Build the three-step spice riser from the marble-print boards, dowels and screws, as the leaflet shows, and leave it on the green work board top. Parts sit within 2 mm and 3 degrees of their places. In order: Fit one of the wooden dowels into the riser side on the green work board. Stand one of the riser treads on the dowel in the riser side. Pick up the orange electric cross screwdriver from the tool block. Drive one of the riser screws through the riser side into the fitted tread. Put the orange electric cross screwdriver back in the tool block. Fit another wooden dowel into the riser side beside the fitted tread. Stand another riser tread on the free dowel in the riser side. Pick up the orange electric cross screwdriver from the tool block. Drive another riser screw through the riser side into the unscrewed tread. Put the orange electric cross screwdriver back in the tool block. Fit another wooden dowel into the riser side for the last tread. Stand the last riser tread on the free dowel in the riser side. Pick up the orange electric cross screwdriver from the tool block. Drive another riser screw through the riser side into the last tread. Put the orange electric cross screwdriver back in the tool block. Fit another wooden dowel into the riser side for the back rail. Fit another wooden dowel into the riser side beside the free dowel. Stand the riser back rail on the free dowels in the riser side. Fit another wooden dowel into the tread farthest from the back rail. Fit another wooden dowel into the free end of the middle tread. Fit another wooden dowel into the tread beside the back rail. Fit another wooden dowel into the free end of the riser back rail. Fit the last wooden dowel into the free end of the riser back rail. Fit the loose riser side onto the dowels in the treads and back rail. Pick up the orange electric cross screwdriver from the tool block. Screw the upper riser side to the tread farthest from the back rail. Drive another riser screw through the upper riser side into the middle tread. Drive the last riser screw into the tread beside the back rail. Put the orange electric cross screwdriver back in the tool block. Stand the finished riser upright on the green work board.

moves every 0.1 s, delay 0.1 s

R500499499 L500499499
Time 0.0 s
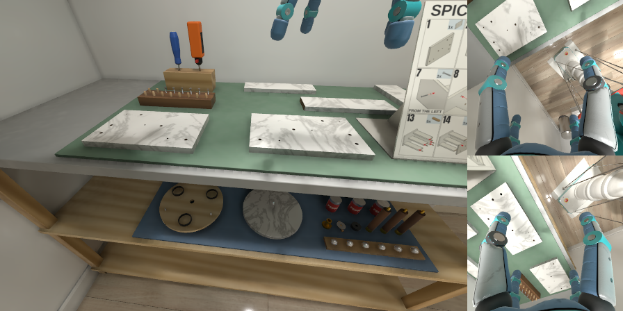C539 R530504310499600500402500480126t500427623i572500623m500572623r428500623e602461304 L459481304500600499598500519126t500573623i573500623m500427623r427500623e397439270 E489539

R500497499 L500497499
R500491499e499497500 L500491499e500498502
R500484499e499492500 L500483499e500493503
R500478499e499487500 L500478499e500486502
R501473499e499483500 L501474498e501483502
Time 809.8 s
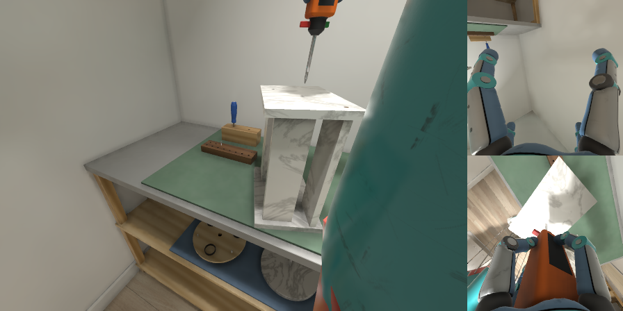C530 R539479350500600501598501482035t500477622i526500622m500526623r478500622e605441322 L383543203478502598428567483126t500586615i586500615m500414615r414500615e418490105 E445530

R500499500
hold
hold
hold
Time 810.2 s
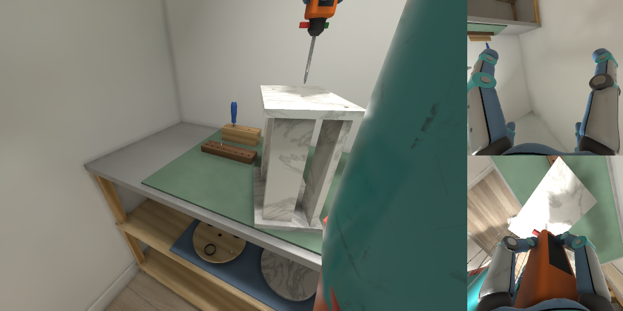C530 R539479350500600501598501482035t500477622i526500622m500526623r478500622e605441322 L383543203478502598428567483126t500586615i586500615m500414615r414500615e418490105 E445530

B503500500
B513500500
B527500500
B540500500
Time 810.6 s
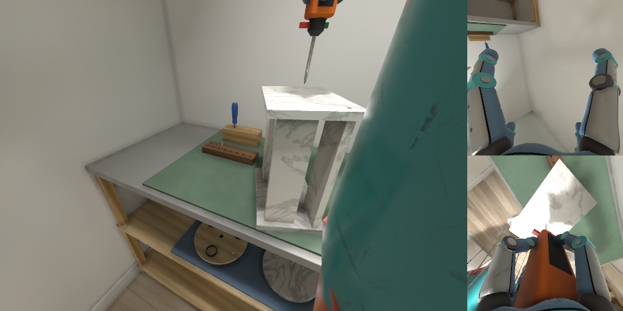C530 R539479350499600501598501482035t500477622i526500622m500526623r478500622e605442322 L383543203478502598428567483126t500586615i586500615m500414615r414500615e418491105 E445530

B550500500
B556500500
B559500499
B558500499
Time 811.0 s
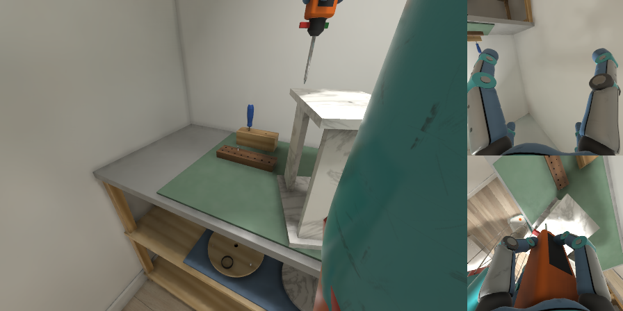C530 R539479350500600501598501482035t500477622i526500622m500526623r478500622e608441320 L383543203478502598428567483126t500586615i586500615m500414615r414500615e421490103 E445530

B553500499
B545500499
B533500499
B518500499
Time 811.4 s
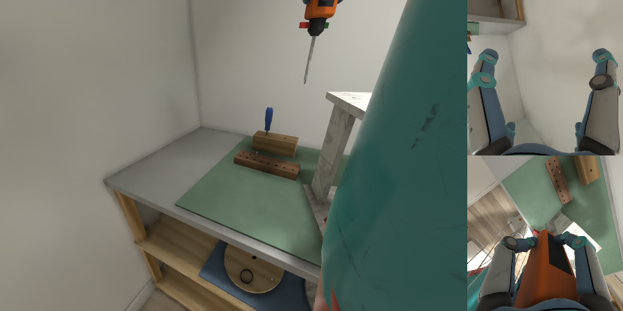C530 R539479350500600501598500482035t500477622i526500622m500526623r478500622e607441321 L383543203478502598428567483126t500586615i586500615m500414615r414500615e420490104 E445530

hold
hold
hold
hold
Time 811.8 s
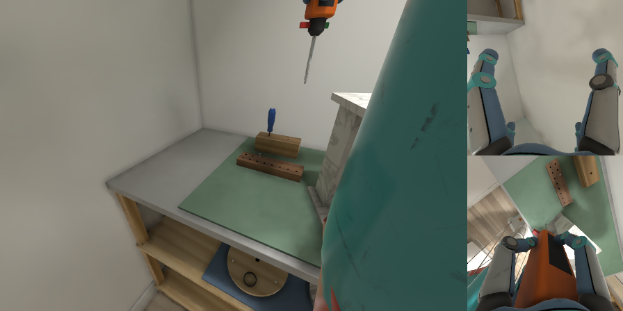C530 R539479350500600501598501482035t500477622i526500622m500526623r478500622e605441323 L383543203478502598428567483126t500586615i586500615m500414615r414500615e417490106 E445530

hold
hold
hold
hold
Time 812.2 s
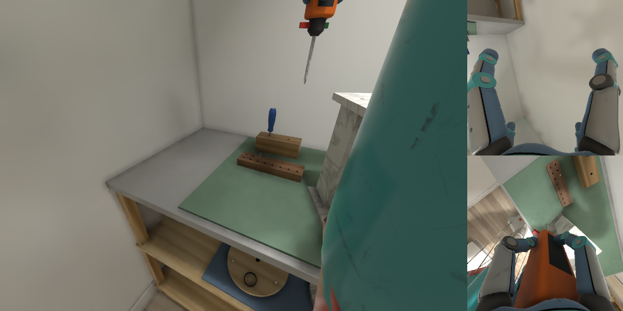C530 R539479350500600501598501482035t500477622i526500622m500526623r478500622e605441322 L383543203478502598428567483126t500586615i586500615m500414615r414500615e418490105 E445530

hold
hold
R500503503500502500500
R499509508500505500500
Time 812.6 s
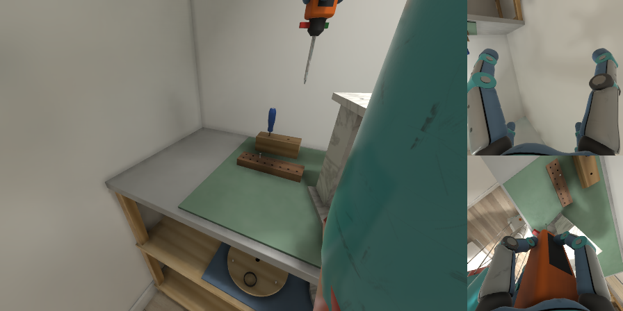C530 R539479350500600501598501481035t500477622i526500622m500526623r478500622e605441322 L383543203478502598428567483126t500586615i586500615m500414615r414500615e418490105 E445530

R496518516500510500500
R494526523500514500500
R492535530500517500500
R492540535500520500500
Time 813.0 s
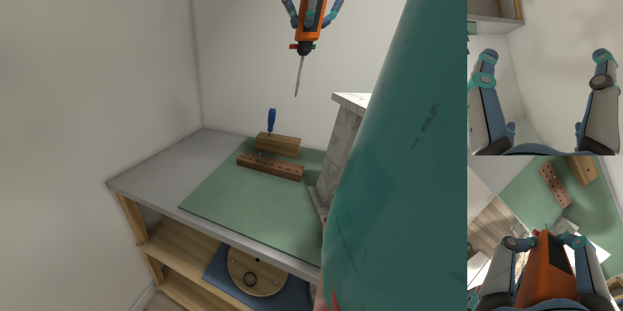C530 R537489358500600501594500465035t500477622i526500622m500526623r478500622e603441325 L383543203478502598428567483126t500586615i586500615m500414615r414500615e418490105 E445530

R492541535500521500500
R492540534500521500500
R492538533500520500500
R492538533501519500500
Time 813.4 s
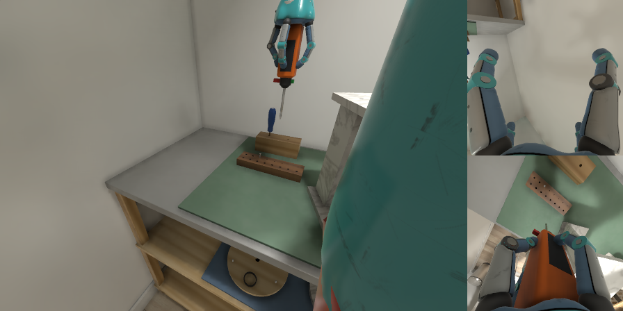C530 R534508373500600500579500439035t500477622i526500622m500526623r478500622e596444334 L383543203478502598428567483126t500586615i586500615m500414615r414500615e418490105 E445530

R492539533501519501500
R492539533500520501500
R492540534500521500500
R491541535500521500500
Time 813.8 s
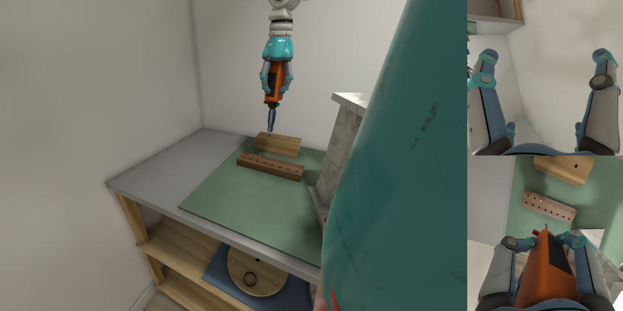C530 R530526387500600500558500418035t500477622i526500622m500526623r478500622e587451343 L383543203478502598428567483126t500586615i586500615m500414615r414500615e418490105 E445530

R492536531501518500500
R494530526501515500500e477519513
R496520518501511500500
R497510511501507500500
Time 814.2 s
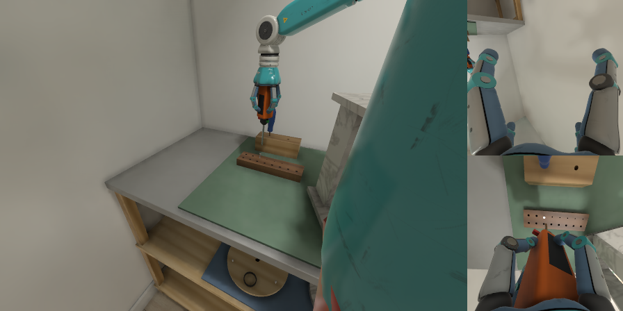C530 R527542400500600500535500406035t500477622i526500622m500526623r478500622e576462351 L383543203478502598428567483126t500586615i586500615m500414615r414500615e418490105 E445530

R499504505500504500500
hold
hold
hold
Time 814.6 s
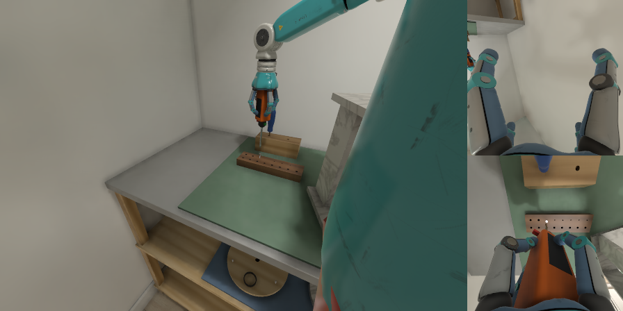C530 R526545402500600500530500405035t500477622i526500622m500526623r478500622e573465352 L383543203478502598428567483126t500586615i586500615m500414615r414500615e418490105 E445530

R500497499
hold
hold
R500497499
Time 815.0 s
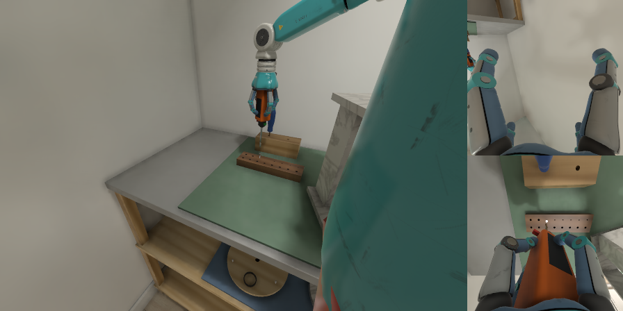C530 R526545402500600500530500405035t500477622i526500622m500526623r478500622e573465352 L383543203478502598428567483126t500586615i586500615m500414615r414500615e418490105 E445530

hold
R500496499
hold
hold
